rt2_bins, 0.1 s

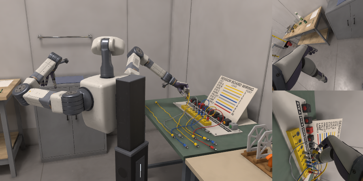R -78 -761 135, -67 24 -70, -36 -93 3, 2, tips 17 35 125, 16 60 126, 7 45 63, -10 43 56, -22 42 51. L 601 -9 278, 0 0 -100, -100 0 0, 96, tips 15 12 123, 21 -106 124, 4 -106 125, -13 -107 122, -28 -104 102. Base. Camera -800 889 710, 57 -77 -29, -80 -59 0

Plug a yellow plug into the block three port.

0 122 125 121 132 137 129 255 128 125 129 128 130 129 128 128 128 128 128 128 128 128 128 128 128 128 128 128 128 0 128 128 128 128 128 128 128 128 128 128 128 128 128 128 128 128 128 128
